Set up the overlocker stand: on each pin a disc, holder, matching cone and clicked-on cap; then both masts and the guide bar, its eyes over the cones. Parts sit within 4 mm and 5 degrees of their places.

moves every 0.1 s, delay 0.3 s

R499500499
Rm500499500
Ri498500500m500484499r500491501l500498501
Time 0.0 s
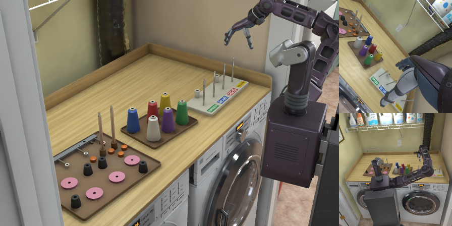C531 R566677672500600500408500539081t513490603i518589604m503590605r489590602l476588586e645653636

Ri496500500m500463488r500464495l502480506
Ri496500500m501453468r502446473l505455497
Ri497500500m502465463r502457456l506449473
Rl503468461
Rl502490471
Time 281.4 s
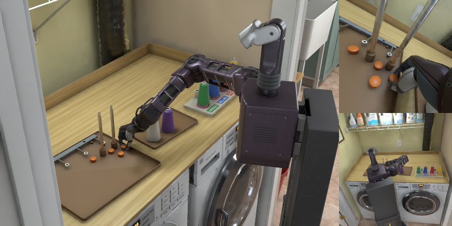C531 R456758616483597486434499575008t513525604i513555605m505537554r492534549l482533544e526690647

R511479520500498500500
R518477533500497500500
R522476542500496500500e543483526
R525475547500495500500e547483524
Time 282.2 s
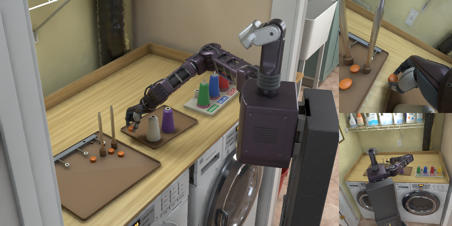C531 R465743634483597485429499571009t513525604i513555605m505538553r492534548l482534544e547681660

R533479547501500500500
R535481545500507500500
R537482545500513500500
R538484543500517499500
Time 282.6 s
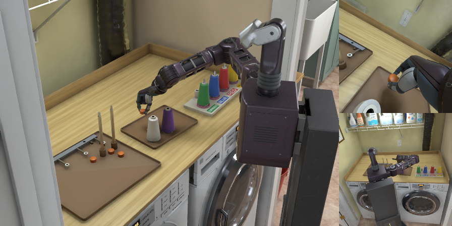C531 R474736651484597484426499568009t513525604i513555605m505538553r492534548l482534544e562679664

R540485542501519499500
R541487541500520500500
R543488540500519500500e535505493
R545488539500518500500e534507492
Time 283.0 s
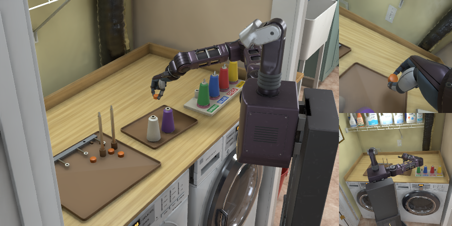C531 R490728670482597487438499578009t513525604i513555605m505538553r492534548l482534544e582679664

R546489537501515499500e533509491
R547489535501512499500
R549490534500509499500
R550490532500507500500
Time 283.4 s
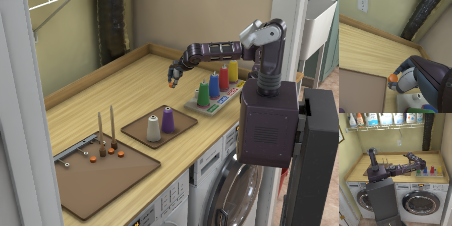C531 R506724686479597491459499591009t513525604i513555605m505538553r492534548l482534544e595681662

R552491531500507500500
R552492529501507500500
R552492527500507500500e526507485
R548493524500506500500e522507486
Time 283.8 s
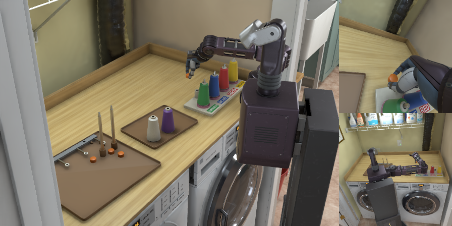C531 R524720699479597494469499595009t513525604i513555605m505538553r492534548l482534544e607683657

R539495519500505499500e516506489
R527500513
R515503507501502499500
hold
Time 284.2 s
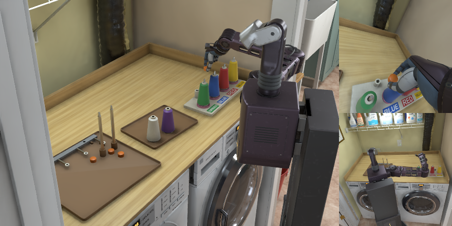C531 R543718709478597495478500597009t513525604i513555605m505538553r492534548l482534544e616685652

hold
hold
hold
hold
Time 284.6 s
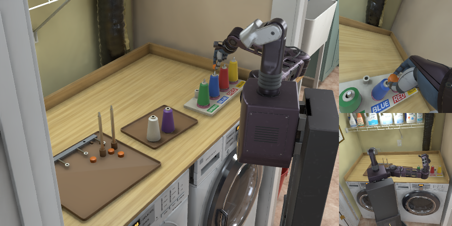C531 R549718712478598496480499598009t513525604i513555605m505538553r492534548l482534544e618686650

R498500499
R497500499
hold
hold
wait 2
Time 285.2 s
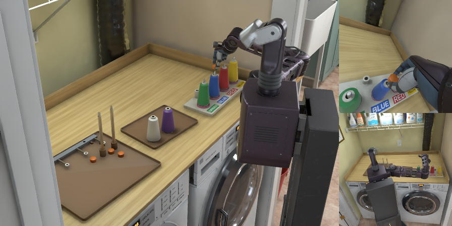C531 R549718712479598497480499598009t513525604i513555605m505538553r492534548l482534544e617686651

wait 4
R499504499
R499508498
R499508498
hold
hold
hold
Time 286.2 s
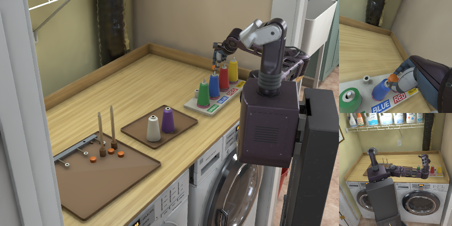C531 R549720712478598497480499598009t513525604i513555605m505538553r492534548l482534544e618686650

hold
R500500499
R500503499
R500505499
R499507499
R499507499
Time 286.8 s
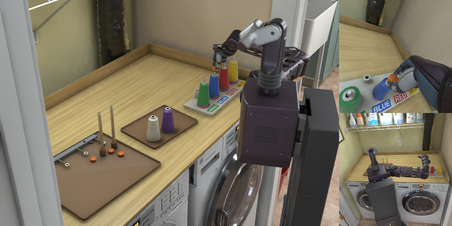C531 R549721712478598497480499598009t513525604i513555605m505538553r492534548l482534544e618686650

hold
R499502498
hold
hold
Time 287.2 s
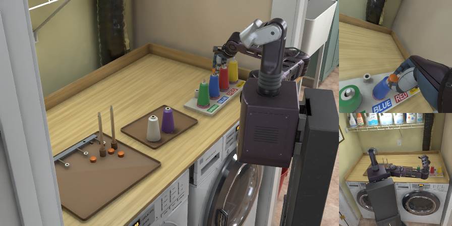C531 R549724712479598497480499598009t513525604i513555605m505538553r492534548l482534544e618686650

Rt501507498i501493498
Rt500499500i500499500
Rt500498500i500502500
Rt500496500i500503500
Rt500496500i500503500
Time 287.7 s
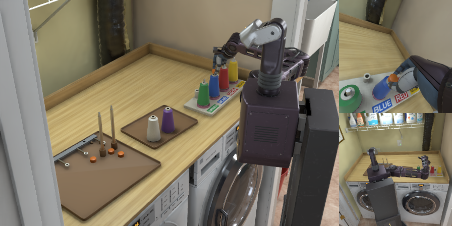C531 R549724712479598497480499598009t513525604i512556605m505538553r492534548l482534544e618686650

hold
Rt500497500m500500502r500500501l500500501
Rm500499505r500499503
R499498499500500499500t500498500i500501500m500500505l500499504
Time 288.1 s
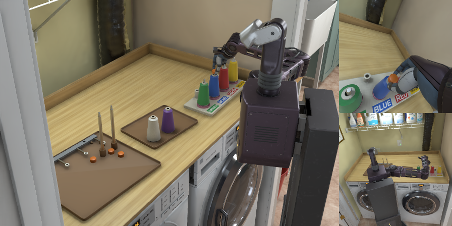C531 R549724712479598497480499598015t513521604i512559605m505538553r492534548l482534544e618686650

R498495499501500495500m500500505r500500505
R497492499501500491500m500500504r500500504
R496491499502500487500m500499503
R496491499502500486500m500500502r500500502l500500501
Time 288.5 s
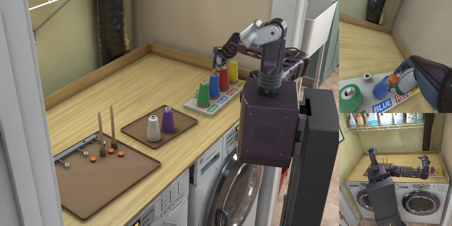C531 R549724712479598497480499598018t512519604i512561605m505537558r492533551l482533546e618686650

R497492499502500488500l501500502e489486508
R498494499501500492500e493488505
R499497499
Rl500500501
